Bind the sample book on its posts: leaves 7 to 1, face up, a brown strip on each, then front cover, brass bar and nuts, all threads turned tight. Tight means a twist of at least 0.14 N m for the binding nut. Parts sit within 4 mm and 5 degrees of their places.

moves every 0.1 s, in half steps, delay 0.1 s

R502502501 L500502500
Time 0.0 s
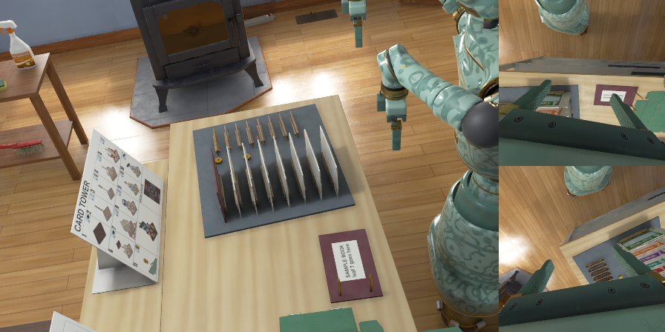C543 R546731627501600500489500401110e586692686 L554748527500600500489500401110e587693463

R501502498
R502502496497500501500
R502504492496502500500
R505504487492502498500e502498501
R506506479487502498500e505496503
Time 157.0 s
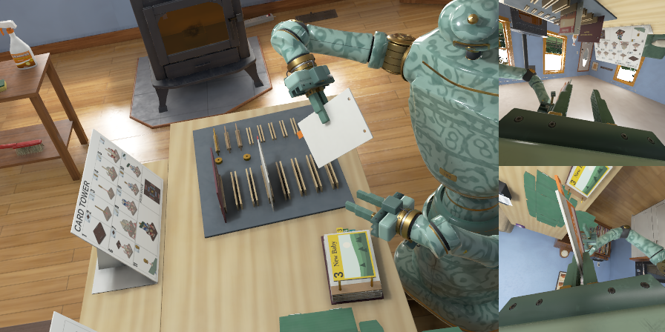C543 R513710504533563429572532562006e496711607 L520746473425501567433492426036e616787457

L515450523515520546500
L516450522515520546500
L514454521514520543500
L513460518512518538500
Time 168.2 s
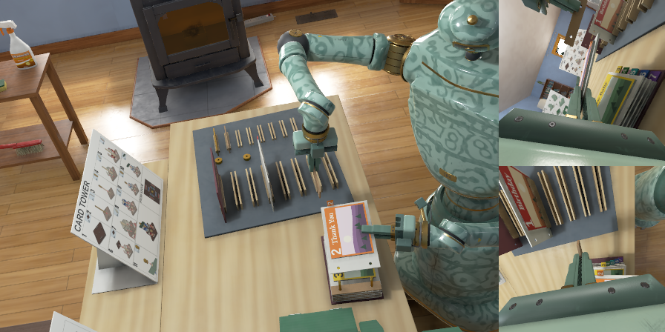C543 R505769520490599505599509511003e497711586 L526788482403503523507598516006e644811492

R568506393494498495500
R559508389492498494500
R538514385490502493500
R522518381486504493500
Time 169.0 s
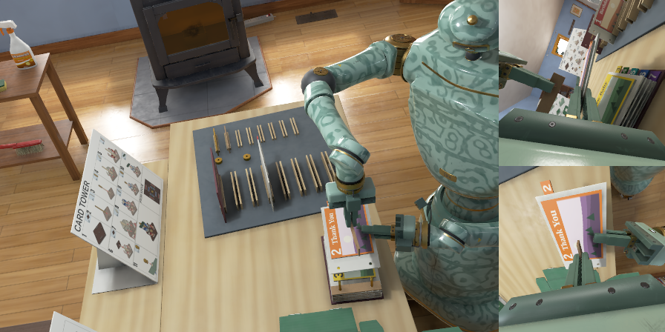C543 R520774473498600492600502507003e510719550 L526788482403503523507598516006e644811492

R500520403485506499500
R501516424489504499500
R500512451491504500500
R499508475
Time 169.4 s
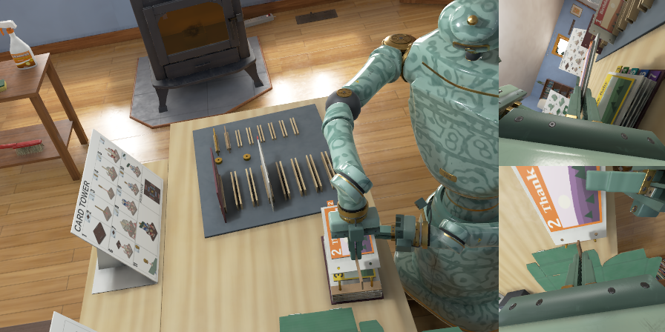C543 R520777452500598482600500503003e525727534 L526788482403503523507598516006e644811492

R498504490
hold
hold
hold
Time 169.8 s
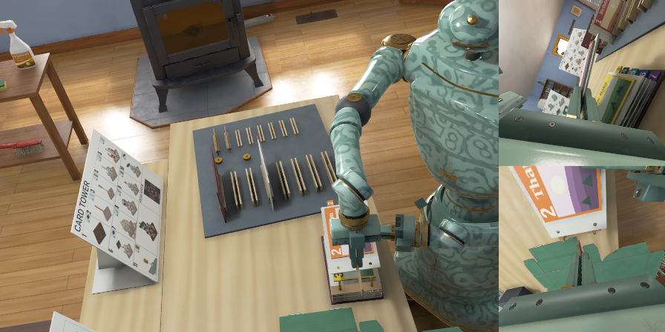C543 R520778448500598479600501502003e529728532 L526788482403503523507598516006e644811492

L499502493
L498504481
L498508472500498500500
L498510468500496500500
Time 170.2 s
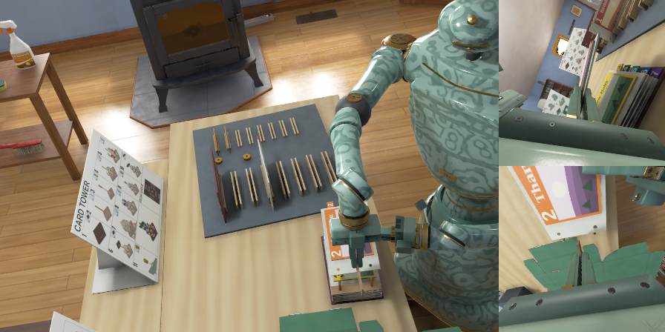C543 R520778448500598479600501502003e529728532 L526788480403503523507598516006e643810490

L498506477
L498506486
L498510495
L500516500
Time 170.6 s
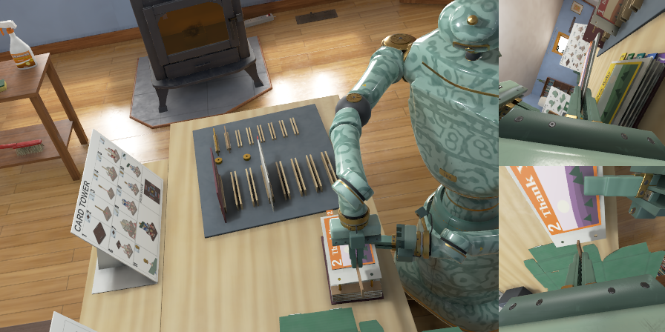C543 R520778448500598480600501502003e529728532 L525790475402503521506598516006e643810487

L502522501
L502524501
R502502501 L500526500
L501526498
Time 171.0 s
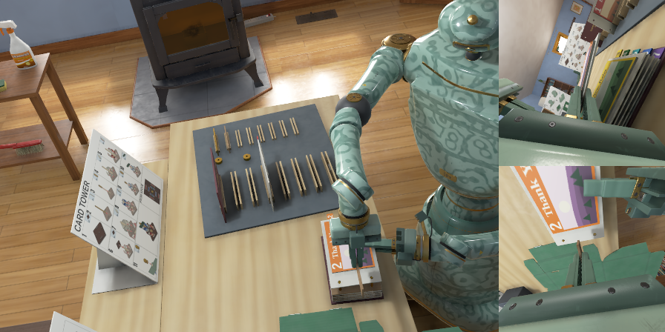C543 R520778448500598479600501502003e529728532 L525793475402503521506599516006e644810488

L501520498
L501516498
Le499498511
L501504498
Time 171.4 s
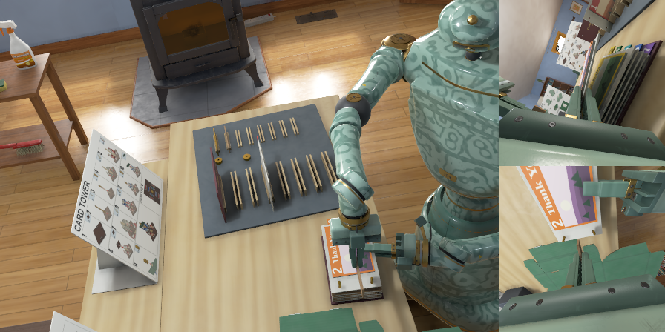C543 R520778448500598479600501502003e529728532 L525798474402503522506599516006e645810488

hold
hold
L500502500502498501526
hold
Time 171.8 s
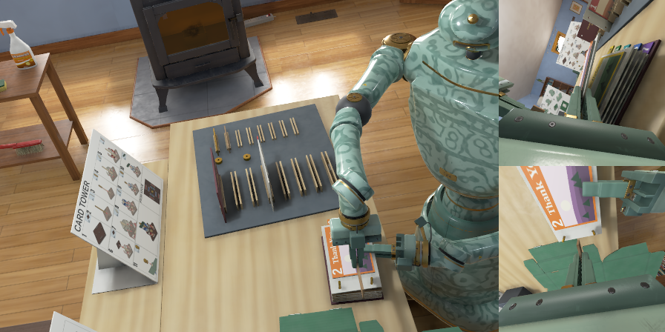C543 R520778448500598480600501502003e529728532 L525798474402503521506598516006e644810490

L502502501500500500500
hold
L502500501
L510500498
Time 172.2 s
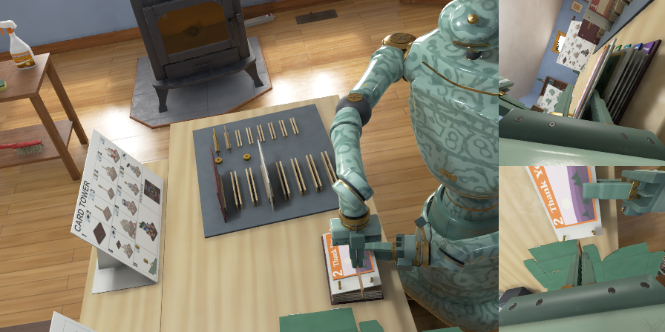C543 R520778448500598480600501502003e529728532 L525798474402503521506598517032e645810490

L520502497
L537502494
L549500491
L547494492
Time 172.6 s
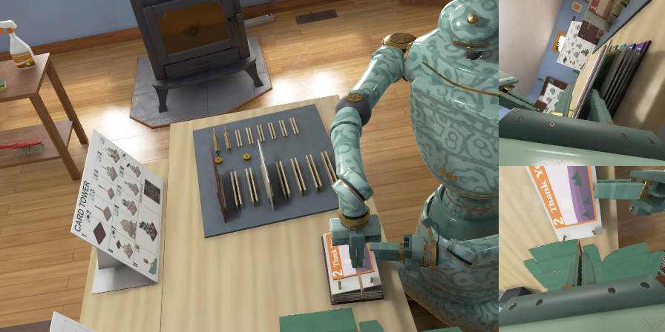C543 R520778448500598479600501502003e529728532 L531798473402503521506598516032e649810489

R499500502497504501500 L533482492
R495502511491512500500 L510458494492504503500
R492504521483520498500 L490440493484510505512
R488504532477530497500 L474448489472516506500
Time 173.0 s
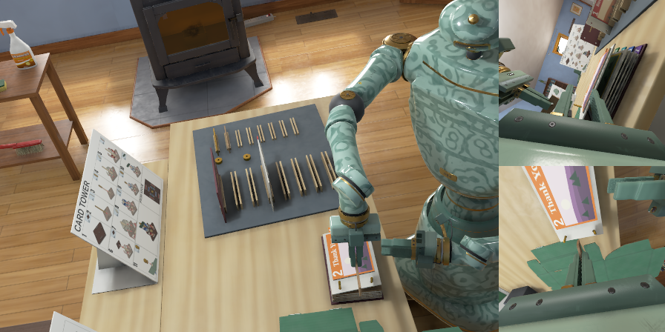C543 R520778450498597475600501495003e525727535 L536791471403502523505599512032e655809486

R488504541471538496500 L464464486462522508500e448480435
R488504546469540495500 L460474482459526510500
R488504546469540495500 L457476483456526511500
R488504546468540497500 L456476480454526510500
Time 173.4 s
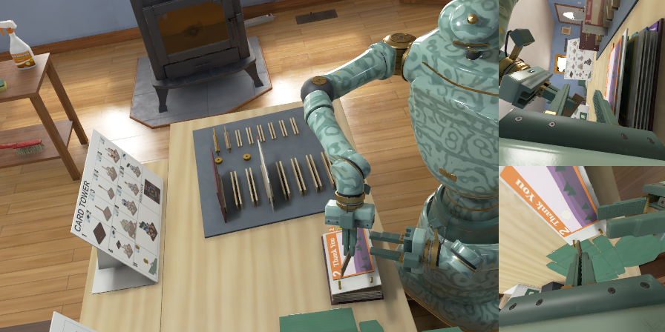C543 R516779460488588454593493463003e505724556 L527782467409505541497598480044e641802468

R489502544470538498500 L459476479456524511500
R490502537473534495500 L458476481456524511500
R492502529479528496500e484496537 L460478482457524509500
R494502520487518498500 L466482483464522509500
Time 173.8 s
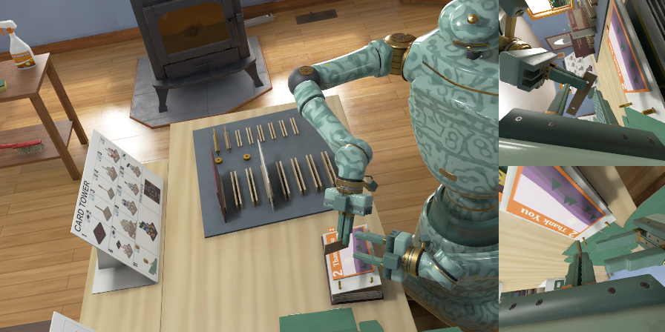C543 R513779467478578442581483445003e500724565 L518777463416512553484587453044e630795460

R497502510494508499500 L476486485472516506500
L486492493483508503500
L493496496493504501500
L498500499
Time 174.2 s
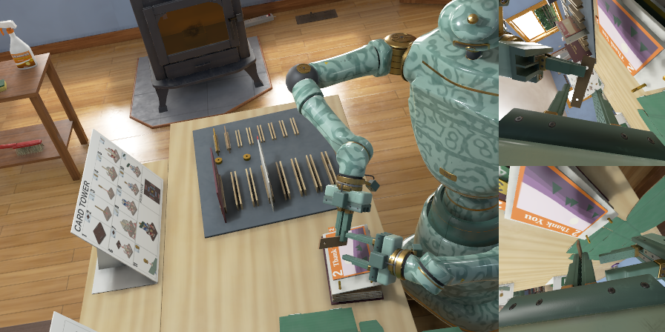C543 R513779469475576440578479441003e499724568 L514775460422519559475577441044e620787455

hold
hold
hold
L493502505497500501500
L485504512496500503500
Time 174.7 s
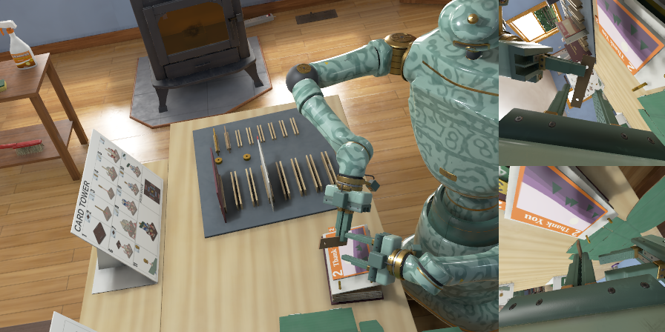C543 R513779469475576440578480441003e499724568 L513775460422520559474576441044e619787454

L477508519496500503500
L470508523496500503500
L475506519497500501500
L486504511
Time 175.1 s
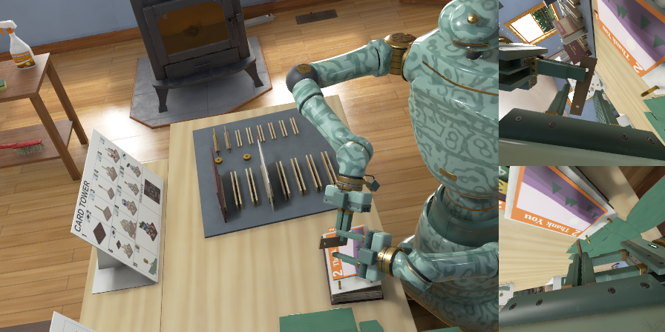C543 R513779469475576440578480441003e499724568 L507776465422520559473574439044e614786457

L495504504
hold
L501502503
L501500503500500500460
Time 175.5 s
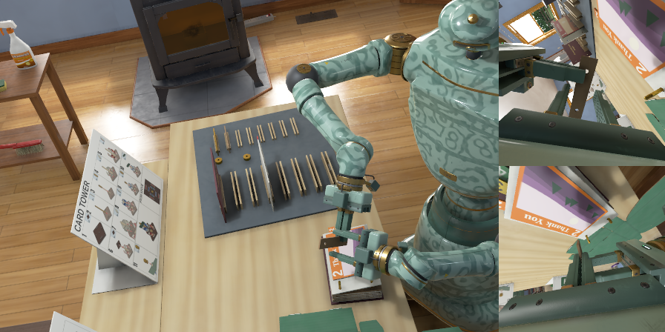C543 R513779469475576440578480441003e499724568 L506776465422520559473574439044e614786458

L502500501500500500460
L502502501500500500461
hold
L500502500
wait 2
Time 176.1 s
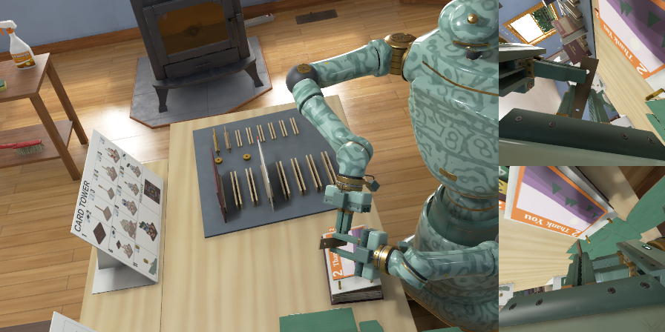C543 R513779469475576440578480441003e499724568 L506776466422520559473574439025e614786458

hold
hold
R502500501500500500519
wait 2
L502500501
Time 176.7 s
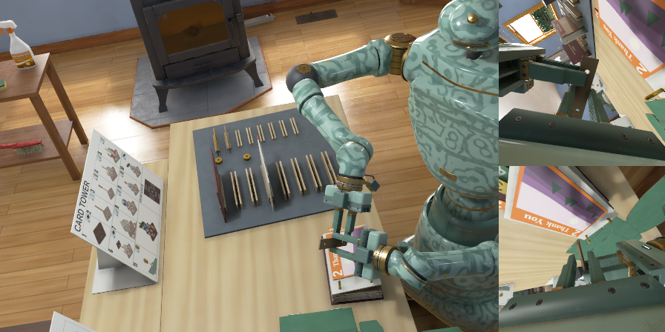C543 R513779469475576440578480441022e499724568 L506776465422520559473574439025e614786458

hold
hold
R503494508
R507482517
R508474529502498501500
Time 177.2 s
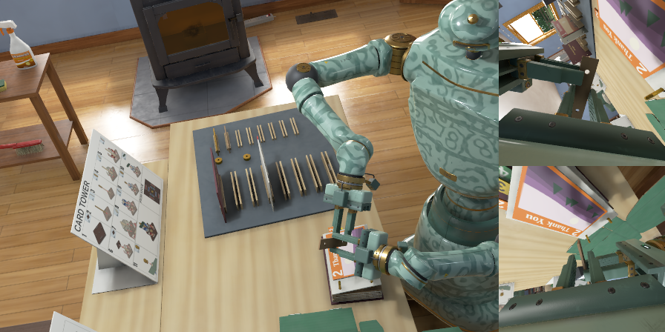C543 R513778470475576440578480441022e499723569 L506776465422520559473574439025e614786458

R499472542504496500500 L503502499498500499500
R483480556511488501500 L505504496493502492500
R461492572520478501500 L507508490484504483500
R446500585527472500500 L510512485478506473500
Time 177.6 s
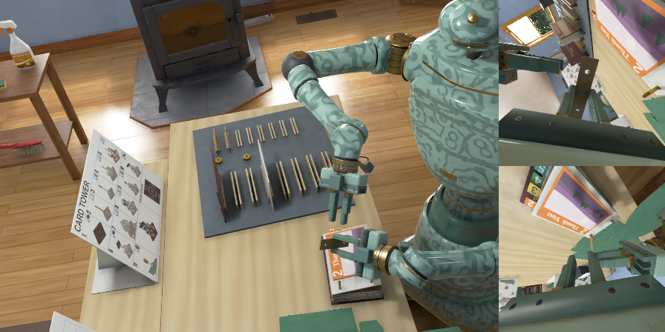C543 R511773481478579443582484445022e497719577 L507777465423526559476573436025e614785456

R439502593529470501500 L515516479473506466500
R438504596529470501500 L519516472467508463500
R435502597529468501500 L520516470465508462500
R432502598530468499506 L518518469465508459500
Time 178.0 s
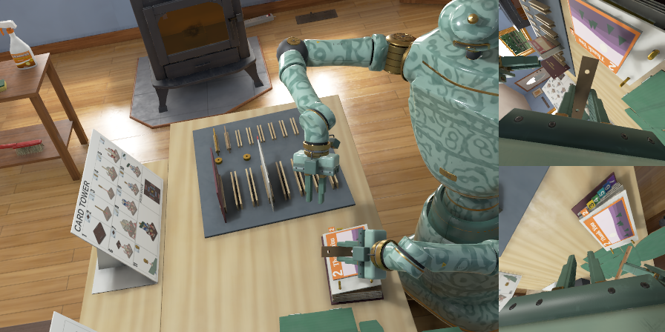C543 R495772503490591459594495466022e494718599 L511780458440561552491559420025e610770446

R434502599530468499500 L517518466465508459500
R433502601530468502500 L516518463464508461500
R434500599530468502500 L516518463463506463500
R434500599530470499500 L515516463463506463500
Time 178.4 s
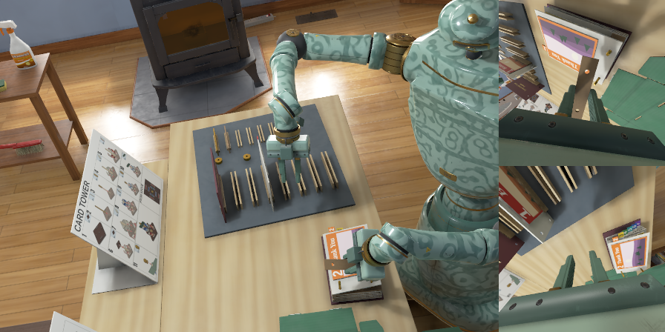C543 R483772522497597475599500487028e494719607 L514784451461584537499540408025e604759444

R434500599530470499500 L514516460463506463500
R440500591527472500500 L513520462464504466500
R451500574521476502500e503490511 L514524464466504469500
R466500553517484502500e504490506 L513524471472504475500
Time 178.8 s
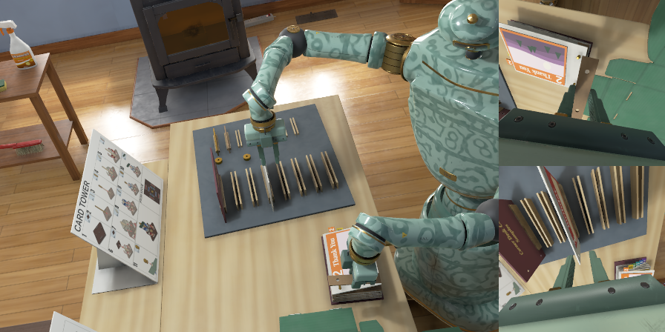C543 R469772542500600493600500509028e495720613 L517788442487598512503513401025e595748448

R480500530511490501500 L508526479480502481500
R491502513 L505524489489502490500
L502518496496500495500
L502512501
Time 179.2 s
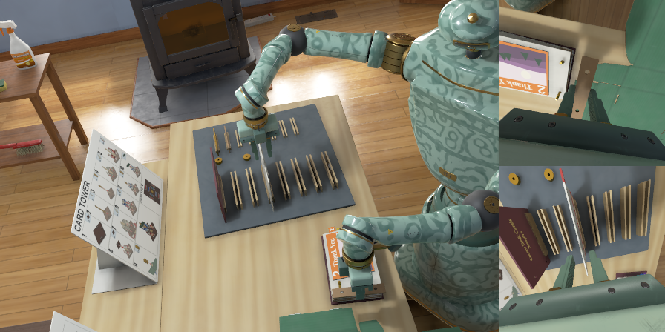C543 R465772548500600499599500516028e496719614 L519792438500600500502500400025e589745453

hold
hold
hold
L507502513
L513502527
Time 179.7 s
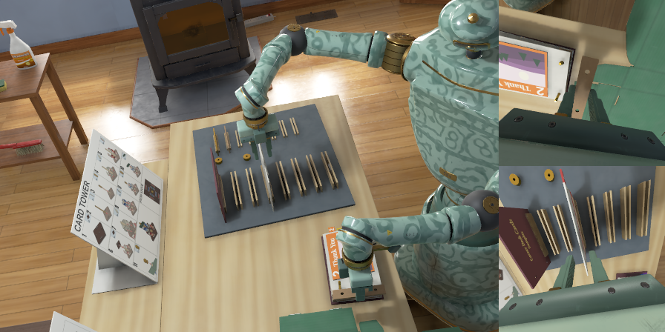C543 R465772548500600500599500515028e496719614 L519793438500600500502500400025e589746453

L524502546
L534502565
L542502575
L541502577e526518480
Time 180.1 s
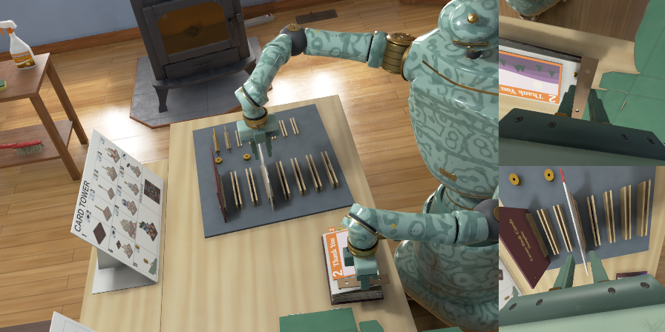C543 R465772548500600500599500515028e496719614 L523793448499600499502499400025e595750448

L533502562
L524504546
L513512527
L506520510
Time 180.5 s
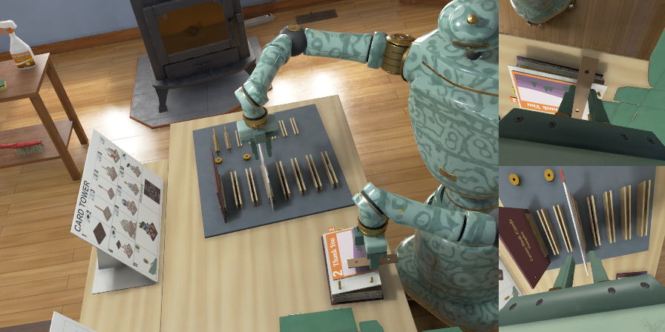C543 R465772548500600500599500515028e496719614 L530794461499600499502499400025e600753445

L502528501
L498532499
L499530502
L502526501
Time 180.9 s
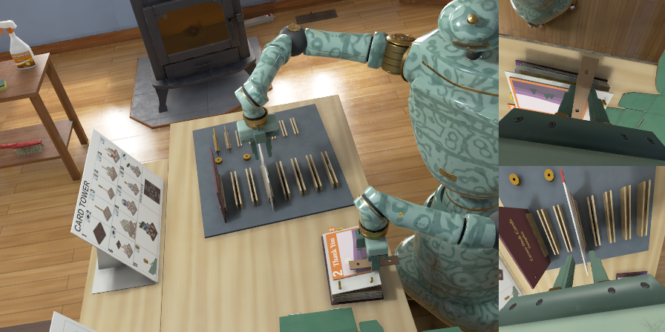C543 R465772548500600500599500515028e496719614 L531799463500600500502500400025e600756446

L502518501
L500506500
L500482500
L500460500
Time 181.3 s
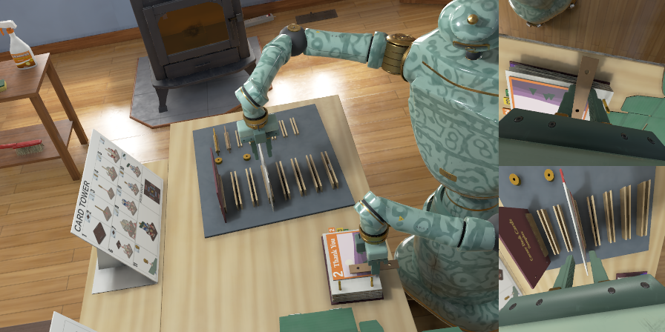C543 R465772548500600500599500515028e496719614 L531803463500600500502500400025e601759446

L501456498
L499466493
L488482476e491490504
L478494455e485498512
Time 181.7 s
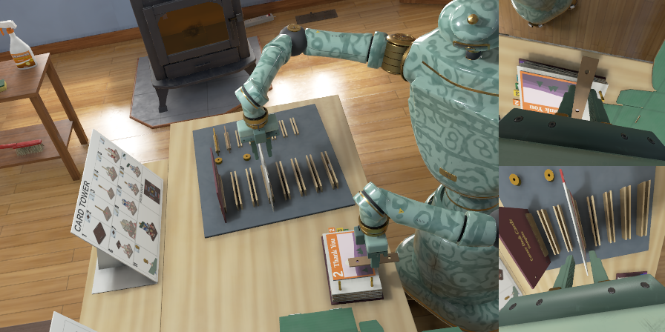C543 R465772548500600500599500515028e496719614 L530794461500600500502500400025e599753445

L468500439
L461502426
L461502426
L467502434
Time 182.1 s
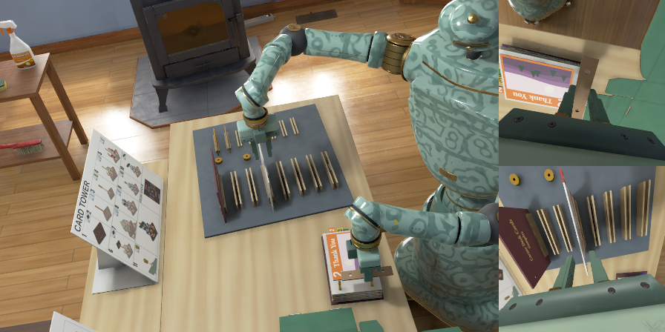C543 R465772548500600500599500515028e496719614 L524793449501600501502501400025e595751449

L477500452
L489500474
hold
hold
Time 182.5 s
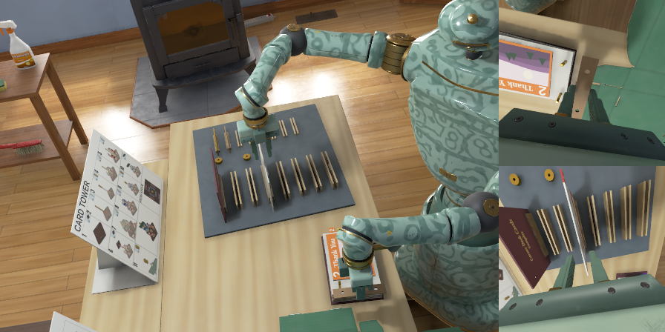C543 R465772548500600500599500515028e496719614 L519793439500600500502500400025e589747453

hold
R500514504 L500504509
R499528511502500501500 L500506522
R497548519 L499508538
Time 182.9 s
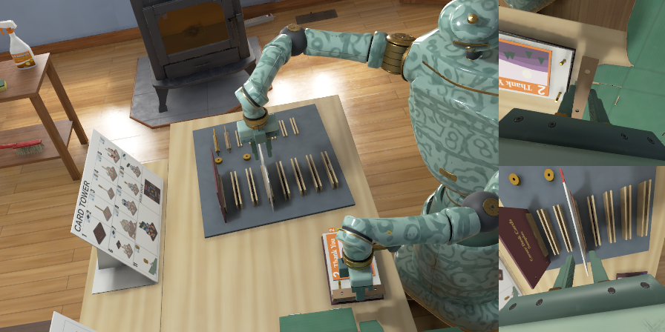C543 R465773548500600500599500515028e496719614 L519794439500600500502500400025e589747453

R497562523 L499510547
R497564523 L499508542
R498556521 L500506531
R499540515 L501508516
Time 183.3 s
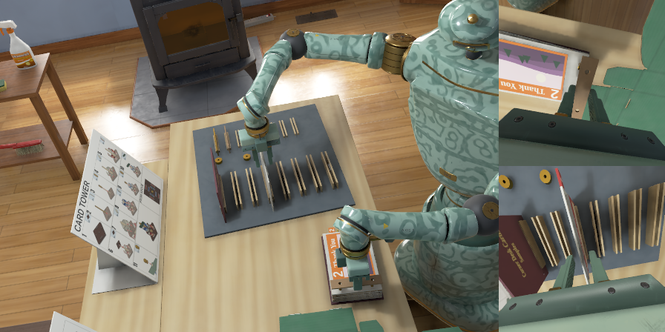C543 R464785552500600500599500515028e496725618 L518795448500600499502499400025e590750454

R501522507500500500472 L502512505
R501510503 L502516501
L501520498
L500520500
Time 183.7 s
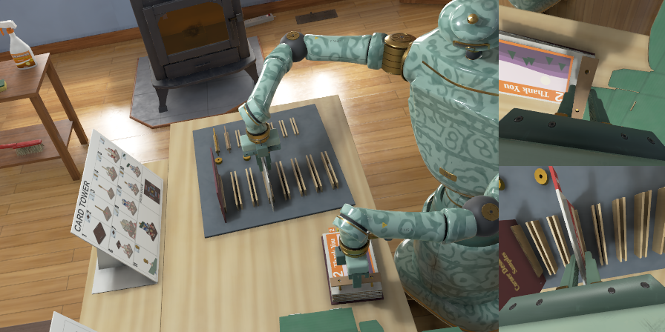C543 R464791554500600500599500515006e496728619 L518798450500600500502500400025e590752454

L500518500
hold
L503510499
hold
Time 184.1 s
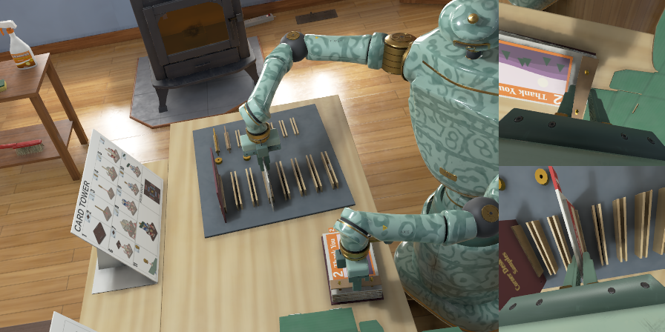C543 R464791554499600500599501515006e496728619 L518800450499600500502500400025e590753454

hold
hold
L502504501
L502502501
L504500502
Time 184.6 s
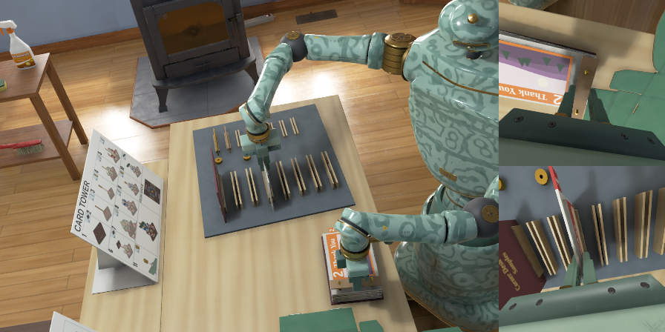C543 R464791554499600500599501515006e496728619 L518800450499600500502500400025e590753454

L504498502
hold
L500502500
L500508500
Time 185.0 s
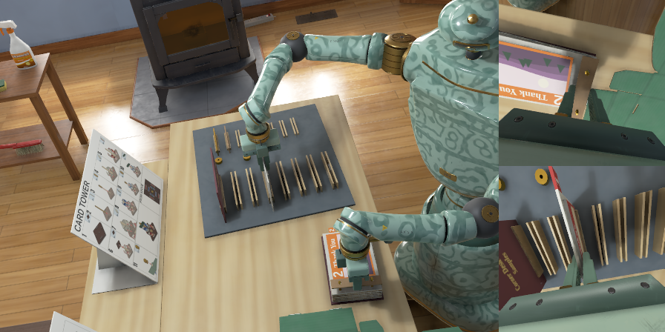C543 R464791554500600500599500515006e496728619 L518800450500600500502500400025e590753454

L502510501
L502508501
hold
hold
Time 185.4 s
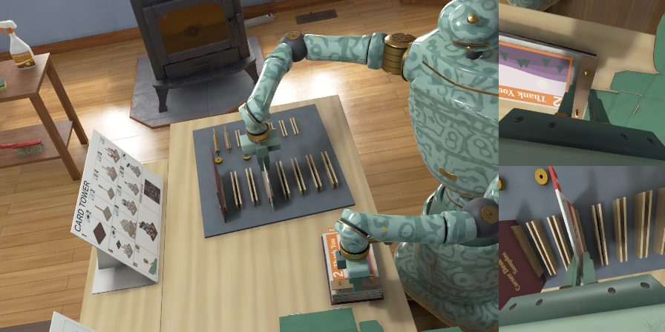C543 R464791554499600500599500515006e496728619 L518801450500600500502500400025e590754455

hold
R502490501 L502510501
R502476501 L502516501
R502454501 L502512501
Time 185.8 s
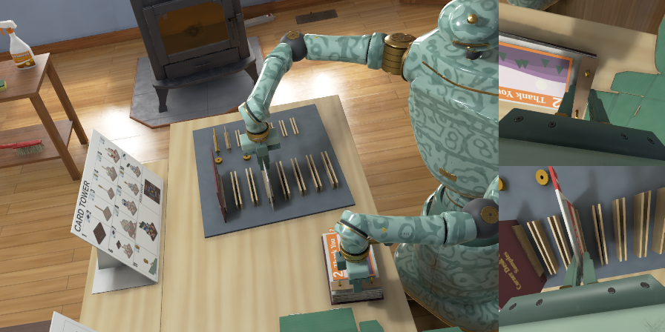C543 R464789554500600500599500515006e496727619 L518803450500600500502500400025e590754455

R502434501 L502508501500500500510
R500416500 L502504501500500500508
R501406498
R505406496498498499500e505454494 L501498498
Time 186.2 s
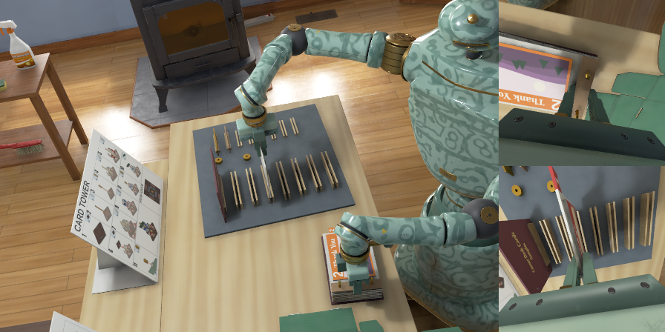C543 R464773554500600500599500515006e496722620 L518804450500600500502500400025e590755455

R509410491496496500500e510454494 L501492498
R523420478489492499500 L502470501
R536432460480486499500 L502452501499502502500
R551436443471480499500 L500442504501504507500
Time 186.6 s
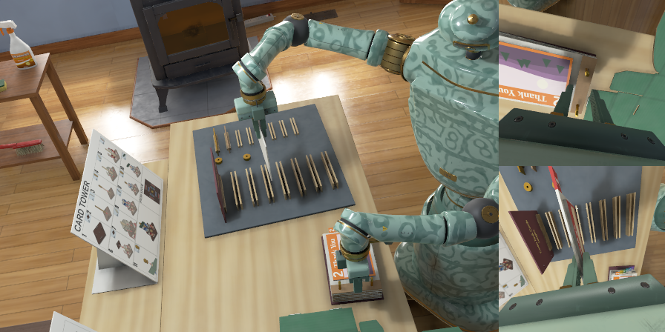C543 R467754550500600494598501520006e498713619 L518799450500600500502500400033e590754454

R565438434466476496500 L500446509504506513500
R569440430463474497500 L499454515509510527500
R569442427463472497500 L497462519512514538500
R570440428462472496500 L497462523513518545500
